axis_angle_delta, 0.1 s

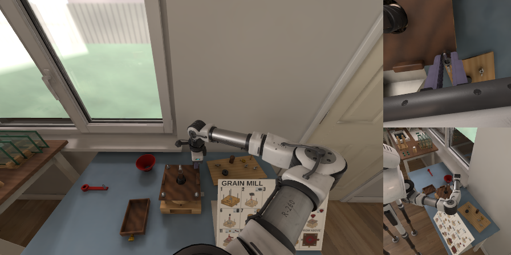R 685 74 164, 0 1 -100, 97 26 1, 15. Base. Camera 256 16 721, 79 15 -60, 18 -98 0

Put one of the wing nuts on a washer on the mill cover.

position: 0.0 0.0 -0.4; gripper: 0.0
base: 0.0 0.0 0.0
